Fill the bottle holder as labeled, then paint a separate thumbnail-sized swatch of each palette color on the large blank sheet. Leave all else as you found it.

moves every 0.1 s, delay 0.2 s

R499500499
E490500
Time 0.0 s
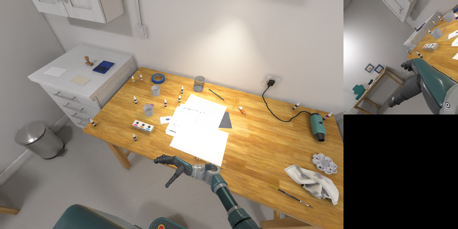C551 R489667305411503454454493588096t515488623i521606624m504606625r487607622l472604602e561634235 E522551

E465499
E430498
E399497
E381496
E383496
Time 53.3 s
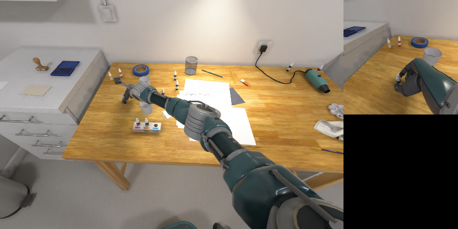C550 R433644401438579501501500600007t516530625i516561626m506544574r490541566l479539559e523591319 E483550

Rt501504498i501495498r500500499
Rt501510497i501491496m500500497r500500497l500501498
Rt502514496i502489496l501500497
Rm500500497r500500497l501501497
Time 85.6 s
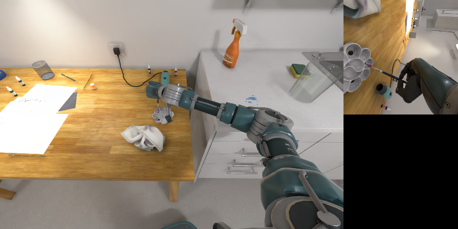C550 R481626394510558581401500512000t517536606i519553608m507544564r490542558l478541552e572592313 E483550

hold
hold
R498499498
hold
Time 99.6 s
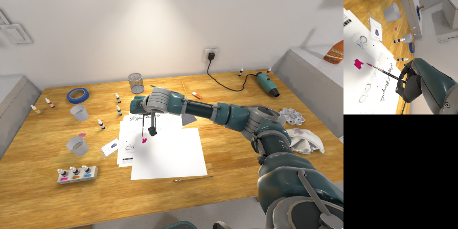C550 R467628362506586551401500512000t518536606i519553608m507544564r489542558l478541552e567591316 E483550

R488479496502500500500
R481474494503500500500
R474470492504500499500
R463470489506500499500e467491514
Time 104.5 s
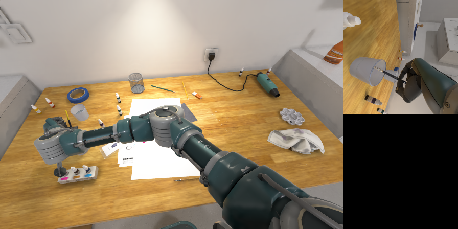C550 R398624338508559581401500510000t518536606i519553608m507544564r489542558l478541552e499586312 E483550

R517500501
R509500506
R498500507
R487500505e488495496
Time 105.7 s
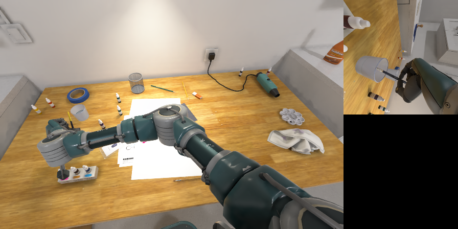C550 R402624337508559581400500510000t518536606i519553608m507544564r489542558l478541552e502587314 E483550

R490499507
R483500502
R483499497
R492500492
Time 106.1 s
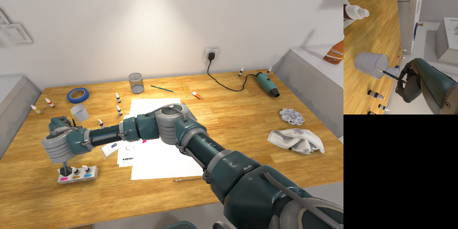C550 R399624340508559580401500510000t518536606i519553608m507544564r489542558l478541552e501586313 E483550

R503499491
R509499496
R510499502
R506499503
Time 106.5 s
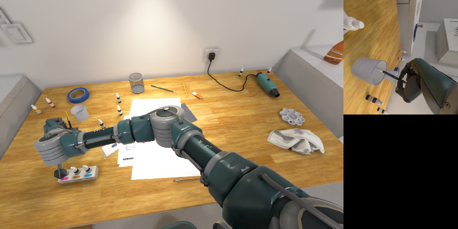C550 R399624338508559581401500510000t518536606i519553608m507544564r489542558l478541552e500587313 E483550

hold
hold
hold
R500490503e500492504
R500480507e501486507
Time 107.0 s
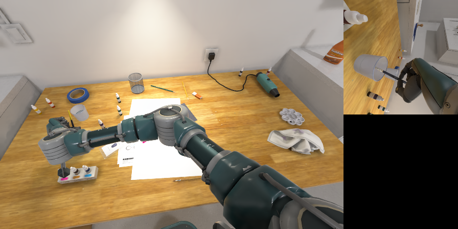C550 R400624338508559581400500510000t518536606i519553608m507544564r489542558l478541552e501587314 E483550

R501472511
R502468512
R503463515
R507462515
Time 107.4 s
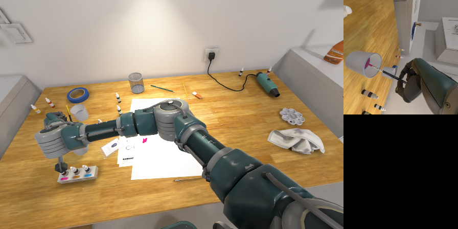C550 R400614342508559581400500510000t518536606i519553608m507544564r489542558l478541552e502580316 E483550

R524473513500503500500
R543486510500506500500e534493516
R555497507500507500500
R558501506500507500500
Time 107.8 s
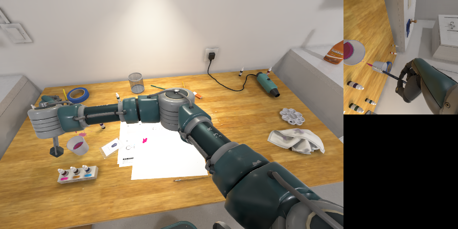C550 R409603348511559580401500513000t518536606i519553608m507544564r489542558l478541552e510575322 E483550

R558504504500508500500
R558504504500508500500
R558504503500508500500e546503505
R558504504500508500500e547500503
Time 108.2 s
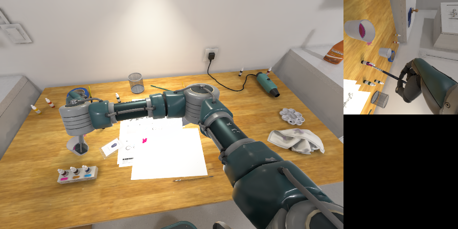C550 R430604350517559579402499522000t518536606i519553608m507544564r489542558l478541552e528578326 E483550

R558504504500508499500
R558504504499508499500
R558504504500508500500
R557504504500508500500e549498492
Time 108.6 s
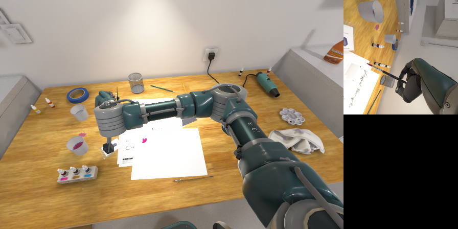C550 R453606352525559577405499532000t518536606i519553608m507544564r489542558l478541552e547578326 E483550

R557504504500508499500e549496489
R557503504499508499500e549495486
R557503504500508500500e549495482
R557503504500508500500e549493479
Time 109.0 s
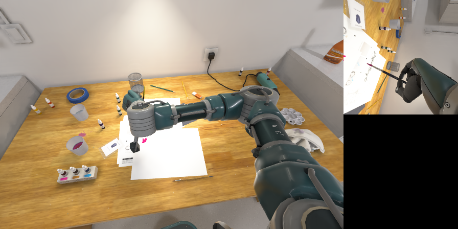C550 R477607354533559573409499541000t518536606i519553608m507544564r489542558l478541552e567577322 E483550

R557503504500508500500e548492475
R557503504500508500500e547490472
R557503504500508500500e545486470
R557503504500508499500
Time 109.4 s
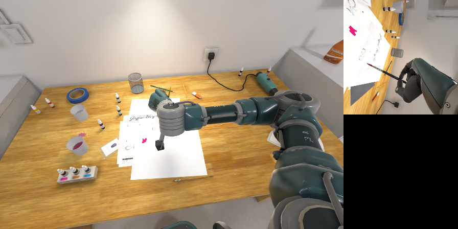C550 R501609356540560569414499551000t518536606i519553608m507544564r489542558l478541552e587574312 E483550

R557503504499508499500
R557503504499508500500
R557503504500508500500
R557503504500508500500
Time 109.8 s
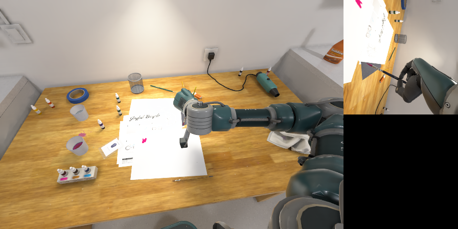C550 R527610359549561563421499561000t518536606i519553608m507544564r489542558l478541552e603568298 E483550

R557503505500508500500
R558502505500508500500
R558502504500508500500
R557502504500508500500
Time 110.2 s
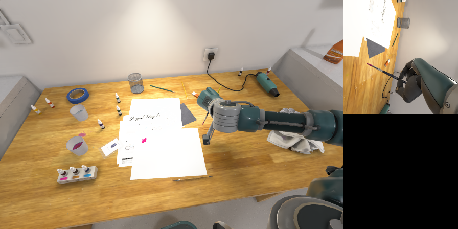C550 R548612361554561558427499569000t518536606i519553608m507544564r489542558l478541552e614560283 E483550

R557503504500507500500
R557502505500507500500
R558502504500508500500
R557502504500508500500
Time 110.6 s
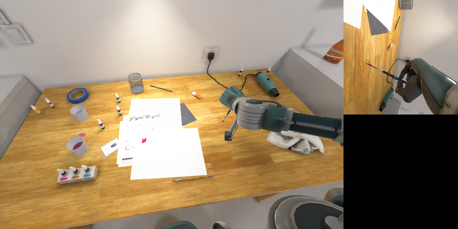C550 R575613363561561551436499577000t518536606i519553608m507544564r489542558l478541552e620553270 E483550

R557503504500507500500e505491479
R557503504500507500500e504494481
R557502504500508500500
R558502504500508500500t500504498i500497499
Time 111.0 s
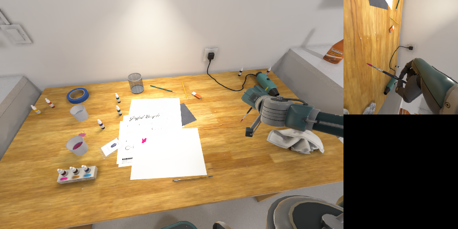C550 R595615365565561545443500582000t518536606i519553608m507544564r489542558l478541552e622549261 E483550

R557503504500507500500
R557502504500507500500
R557503505500507500500
R557503505500508500500
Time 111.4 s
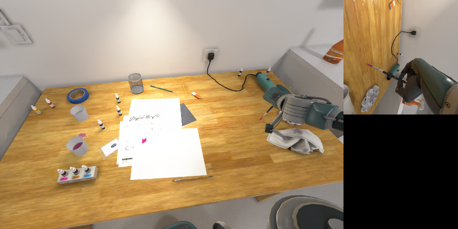C550 R619617367569562538452500588000t518536606i519553608m507544564r489542558l478541552e622547258 E483550

R556504504500507500500
R554504504500507500500
R550505504500506500500
R542505504500506500500
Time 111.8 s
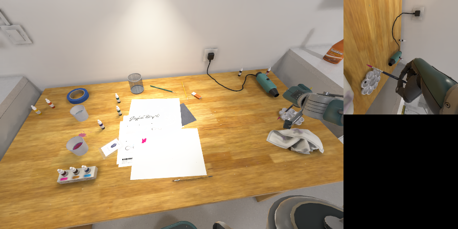C550 R645619369573562529463500593000t518537606i519553608m507544564r489542558l478541552e621547260 E483550

R533505502501505500500
R525503501501504500500
R518502500
R513501500500502500500
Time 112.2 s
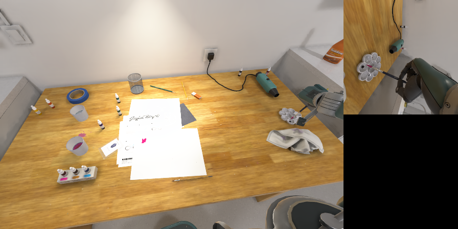C550 R659621371574563524469499595000t518537606i519553609m507544564r489542558l478541552e621550264 E483550

R507501500
hold
R499499499
hold
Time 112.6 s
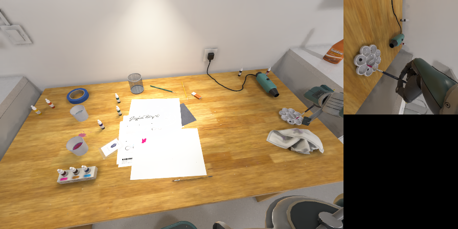C550 R664622371574563523471499596000t518537606i519553609m507544564r489542558l478541552e620551266 E483550

hold
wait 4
R493504499
R488508499
R488510499
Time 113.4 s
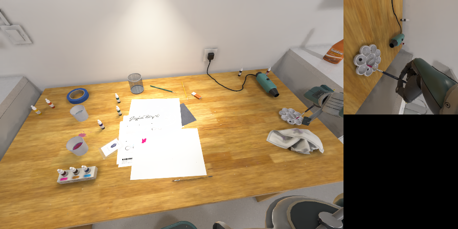C550 R664623371575563523471499596000t518537606i519553609m507544564r489542558l478541552e620551266 E483550

R494509499
R499506499i501496498
R502503499
R502500499
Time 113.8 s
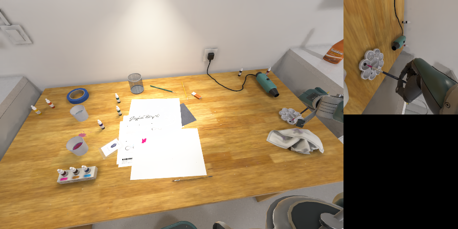C550 R661627371574563523471499596000t518536606i519553609m507544564r489542558l478541552e620552267 E483550

hold
hold
R499499500
R500500500
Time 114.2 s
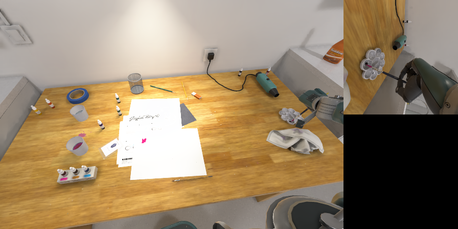C550 R662627371575563523471499596000t518536606i519553609m507544564r489542558l478541552e620552268 E483550

hold
hold
hold
hold
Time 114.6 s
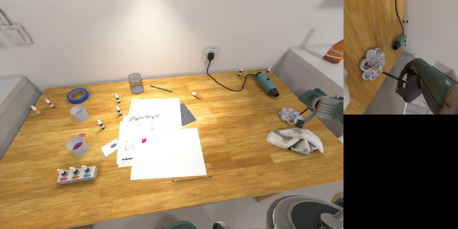C550 R662627372574563523471499596000t518536606i519553609m507544564r489542558l478541552e620552268 E483550

R499497499
R500492499
R500486499
R493484499500499500500
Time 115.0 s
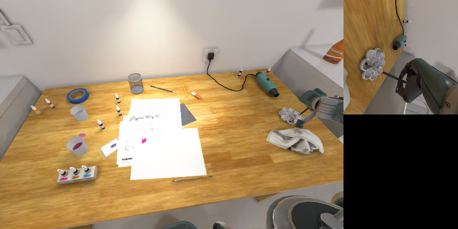C550 R662626372575563523471499596000t518536606i519553609m507544564r489542558l478541552e620552268 E483550

R483485498499497501500
R471488497499496502500
R461490496499495502500e502495490
R450492496499494503500e502497490
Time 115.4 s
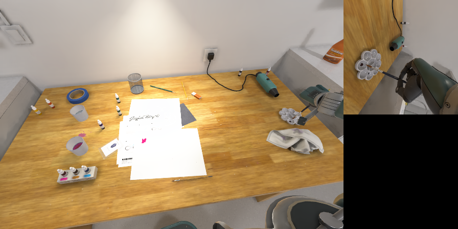C550 R656621372573564525468500595000t518536606i519553609m507544564r489542558l478541552e620549264 E483550

R444495495498494503500
R441497495498493503500
R441499496497493503500
R441501496497493504500
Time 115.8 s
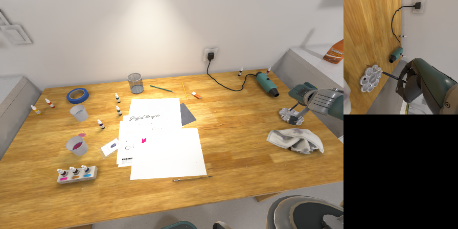C550 R634618370568567529460501592000t518536606i519553609m507544564r489542558l478541552e621547261 E483550

R441502495497493504500
R441502495498493503500
R441502495498493503500
R441502496497493504500
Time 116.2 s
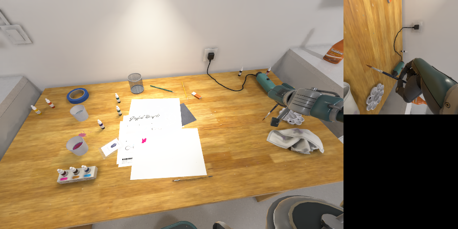C550 R611619369562571533451502587000t518536606i519553609m507544564r489542558l478541552e621548262 E483550

R441502495497493504500
R441502495498493503500
R441502495498493503500
R441502496497493503500
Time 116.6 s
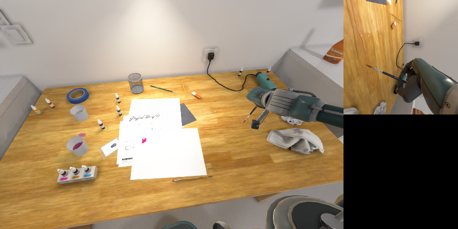C550 R590620367556575536443502582000t518536606i519553609m507544564r489542558l478541552e620551268 E483550

R441501496497493504500
R441502495497493504500
R441501495498493503500
R440502495498493503500
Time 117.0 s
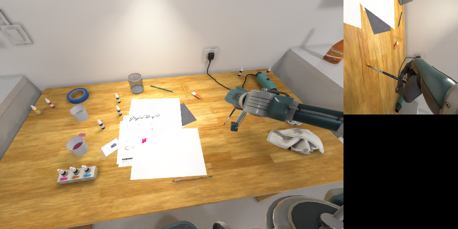C550 R563621365548579539435502576000t518536606i519553609m507544564r489542558l478541552e617558278 E483550

R441502495498493503500e482517531
R441501495498493504500i501495497e479514532
R441501496498493504500
R441503495497493503500
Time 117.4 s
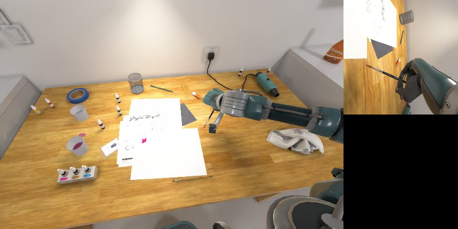C550 R542622364541582540428502570000t518536606i519553609m507544564r489542558l478541552e609565290 E483550

R442504495497493503500
R442506495498493503500
R444507496498493503500e467515528
R449509496498494502500
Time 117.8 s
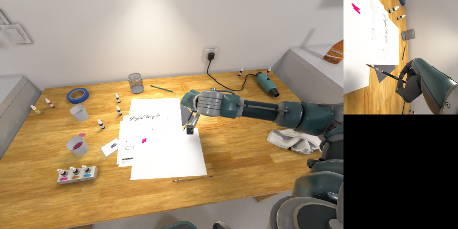C550 R515624362533585541421501561000t518536606i520553609m507544564r489542558l478541552e598572303 E483550

R456509496498495502500
R466509496498496502500
R474507497499497502500
R481506498499497501500
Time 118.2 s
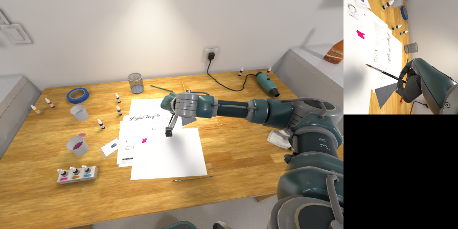C550 R499627361528587540417501556000t518536606i520553609m507544564r489542558l478541552e585578312 E483550

R485505498
R491502498
R496500498
hold
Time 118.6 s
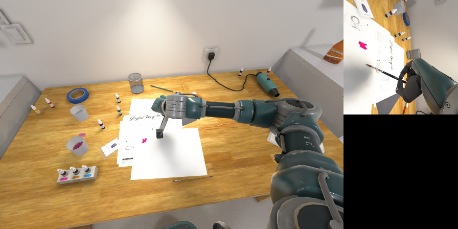C550 R491630360526588540415501553000t518536606i520553609m507544564r489542558l478541552e581580314 E483550

hold
R495503490
R492507483
R494511487
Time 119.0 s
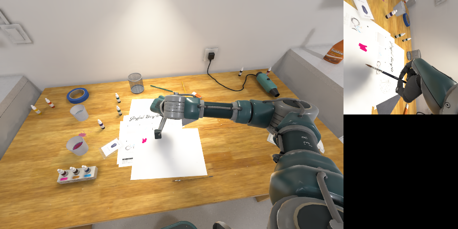C550 R491630359526588540415500553000t518536606i520553609m507544564r489542558l478541552e580581314 E483550

R500512499
R505509508
R507503512
R506494510
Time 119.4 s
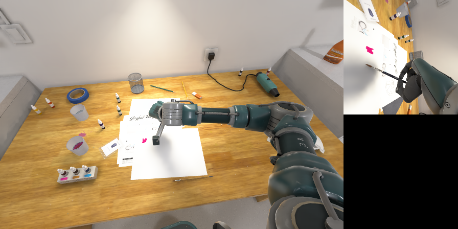C550 R490635359526588540415501553000t518536606i520553609m507544564r489542558l478541552e580583313 E483550

R502488504e504490502
R494490492
R488496483
R490505487
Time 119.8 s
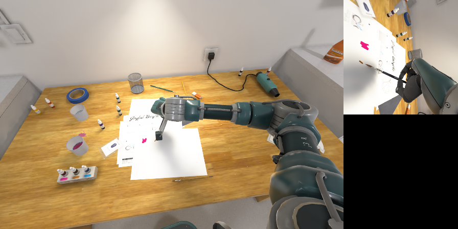C550 R490632359526588540415500553000t518536606i520553609m507544564r489542558l478541552e581580314 E483550

R498510498
R505509508
R507503511
R506494510
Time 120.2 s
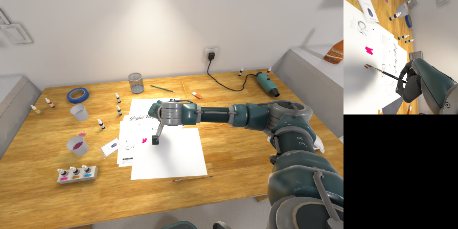C550 R490635359526588540415501553000t518536606i520553609m507544564r489542558l478541552e579582314 E483550

R503488505
R494490492
R487496482
R490505486
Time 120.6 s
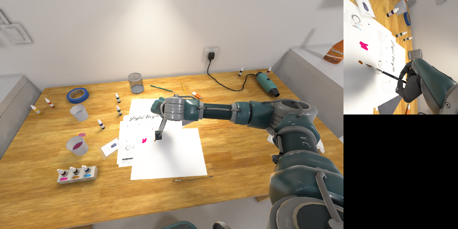C550 R490632359525588540415500553000t518536606i520553609m507544564r489542558l478541552e580581314 E483550

R498510498t501503499i500495496
R505509509
R507503512
R506494510t500502499i500497498m500500501
